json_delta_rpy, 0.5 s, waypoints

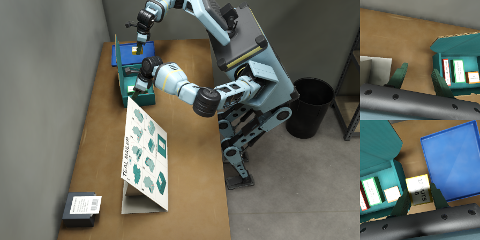R 589 -221 136, 31 -3 -95, -7 -100 0, 45. L 623 183 178, 49 -12 -86, -22 -97 2, 56. Base. Camera 524 1439 1323, -6 -68 -74, -99 13 -4

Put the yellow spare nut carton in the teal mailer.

{"right": {"position": {"x": 54.8, "y": 113.8, "z": -36.1}, "rotation": {"roll": 0.3, "pitch": 0.0, "yaw": 1.4}, "grip": 0.39}, "left": {"position": {"x": 0.1, "y": 0.0, "z": -0.8}}, "base": {"forward": -0.7, "left": 0.2, "turn_left": 0.0}}
